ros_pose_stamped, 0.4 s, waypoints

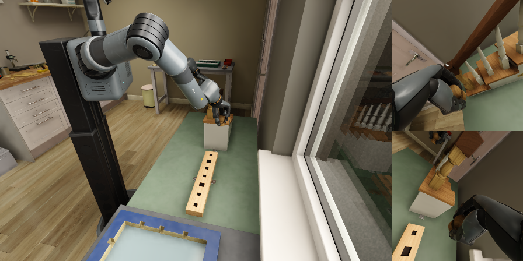R 575 -110 250, 11 -7 -99, 64 77 2, 24, tips 17 25 123, 25 66 125, 6 66 125, -13 42 57. L 557 403 229, 1 0 -100, -100 8 -1, 23, tips 17 -24 124, 25 -63 125, 6 -65 124, -13 -42 57. Base. Camera 391 -958 703, 6 86 -50, 100 -8 -2
right_pose: {position: {x: 0.5747, y: -0.1103, z: 0.2504}, orientation: {x: 0.337, y: 0.939, z: -0.012, w: 0.063}}
right_gripper: {position: 0.0237}
right_thumb: {thumb_x: 0.0169, thumb_y: 0.0255, thumb_z: 0.1234}
right_index: {index_x: 0.0252, index_y: 0.0657, index_z: 0.1248}
right_middle: {middle_x: 0.0056, middle_y: 0.0657, middle_z: 0.1245}
right_ring: {ring_x: -0.0135, ring_y: 0.0420, ring_z: 0.0567}
left_pose: {position: {x: 0.5568, y: 0.4031, z: 0.2291}, orientation: {x: -0.680, y: 0.733, z: -0.006, w: 0.003}}
left_gripper: {position: 0.0234}
left_thumb: {thumb_x: 0.0168, thumb_y: -0.0245, thumb_z: 0.1238}
left_index: {index_x: 0.0250, index_y: -0.0634, index_z: 0.1245}
left_middle: {middle_x: 0.0056, middle_y: -0.0653, middle_z: 0.1245}
left_ring: {ring_x: -0.0135, ring_y: -0.0422, ring_z: 0.0573}
base: {forward: 0.0000, left: 0.0000, turn_left: 0.000}

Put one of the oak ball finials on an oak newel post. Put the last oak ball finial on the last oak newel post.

right_pose: {position: {x: 0.5745, y: -0.0817, z: 0.3479}, orientation: {x: 0.432, y: 0.896, z: -0.020, w: 0.098}}
right_gripper: {position: 0.0093}
right_thumb: {thumb_x: 0.0179, thumb_y: 0.0359, thumb_z: 0.1213}
right_index: {index_x: 0.0253, index_y: 0.0607, index_z: 0.1237}
right_middle: {middle_x: 0.0056, middle_y: 0.0602, middle_z: 0.1227}
right_ring: {ring_x: -0.0133, ring_y: 0.0413, ring_z: 0.0575}
left_pose: {position: {x: 0.6184, y: 0.3991, z: 0.2939}, orientation: {x: -0.680, y: 0.733, z: -0.005, w: 0.003}}
left_gripper: {position: 0.0081}
left_thumb: {thumb_x: 0.0177, thumb_y: -0.0328, thumb_z: 0.1221}
left_index: {index_x: 0.0251, index_y: -0.0590, index_z: 0.1234}
left_middle: {middle_x: 0.0056, middle_y: -0.0616, middle_z: 0.1232}
left_ring: {ring_x: -0.0132, ring_y: -0.0414, ring_z: 0.0577}
base: {forward: -0.0001, left: 0.0000, turn_left: 0.000}
